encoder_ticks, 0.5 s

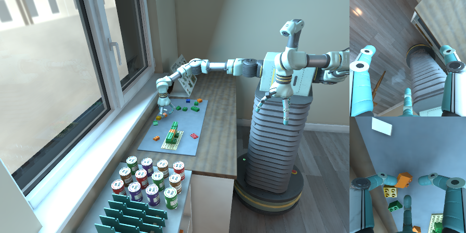R joints 80 89 -98 60 -106 88 56, 291 -747 36, 0 0 -100, 38 92 0, 48, tips 0 -32 133, 28 16 133, -28 16 133. L joints 118 6 -99 72 -100 115 -63, 511 -15 320, 0 0 -100, 0 -100 0, 142, tips 0 82 147, 71 -41 147, -71 -41 147. Torso joints 313. Base. Camera 1468 -18 841, -75 -42 -51, -45 89 -7
2958,3066,928,2733,839,3046,2687,48,0,-32,133,28,16,133,-28,16,133,3392,2119,926,2871,912,3352,1331,142,0,82,147,71,-41,147,-71,-41,147,313,0,0,2048

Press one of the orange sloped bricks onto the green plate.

2946,3058,923,2702,861,3033,2666,49,0,-32,133,27,16,133,-28,16,133,3392,2119,926,2872,912,3352,1331,142,0,82,147,71,-41,147,-71,-41,147,313,0,0,2048
